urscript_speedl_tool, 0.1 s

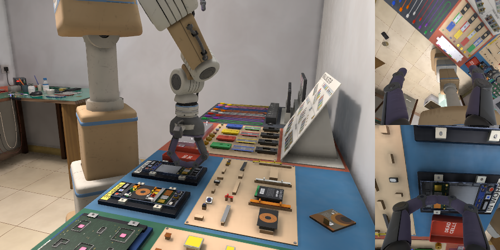R -2 319 747, 0 100 0, -95 0 32, 0, tips 0 -6 129, 0 4 129. L 29 -142 1275, 0 100 0, 42 0 -91, 126, tips 0 75 146, 0 -74 147. Base. Camera 1145, 0 26 97, 100 0 0

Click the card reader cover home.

speedl(in_tool([0.009, -0.001, -0.002, 0.00, 0.00, 0.00]), a=5) # right
rq_move(255) # right
set_thumb([0.000, -0.033, 0.024]) # right
set_index([0.000, 0.044, 0.036]) # right
speedl(in_tool([0.000, 0.000, 0.000, 0.00, 0.00, 0.00]), a=5) # left
rq_move(0) # left
set_thumb([0.000, 0.000, 0.000]) # left
set_index([0.000, 0.000, 0.000]) # left
set_base([0.000, 0.000, 0.00])
